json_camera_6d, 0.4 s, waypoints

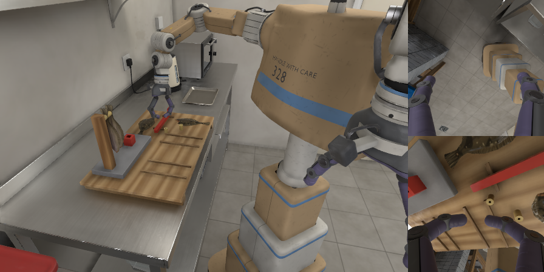R -180 -75 1050, -5 96 28, 65 -19 74, 24, tips 0 -21 130, 0 20 131. L 201 101 330, 0 84 54, -45 -49 75, 126, tips 0 75 146, 0 -74 147. Base. Camera 1531, 1 -84 -54
{"right": {"position": [-0.180, -0.075, 1.050], "rotation": [-0.759, -0.218, 0.613, 0.649, -0.188, 0.737], "gripper": 0.024, "thumb": [0.000, -0.021, 0.130], "index": [0.000, 0.020, 0.131]}, "left": {"position": [0.201, 0.101, 0.330], "rotation": [-0.894, 0.240, -0.378, -0.448, -0.486, 0.750], "gripper": 0.126, "thumb": [0.000, 0.075, 0.146], "index": [0.000, -0.074, 0.147]}, "base": [0.000, 0.000, 0.000]}

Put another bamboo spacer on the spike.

{"right": {"position": [-0.168, -0.039, 1.085], "rotation": [-0.882, -0.259, 0.395, 0.472, -0.473, 0.744], "gripper": 0.025, "thumb": [0.000, -0.020, 0.130], "index": [0.000, 0.020, 0.131]}, "left": {"position": [0.201, 0.101, 0.330], "rotation": [-0.894, 0.240, -0.379, -0.448, -0.488, 0.749], "gripper": 0.126, "thumb": [0.000, 0.075, 0.146], "index": [0.000, -0.074, 0.147]}, "base": [0.000, 0.000, 0.000]}
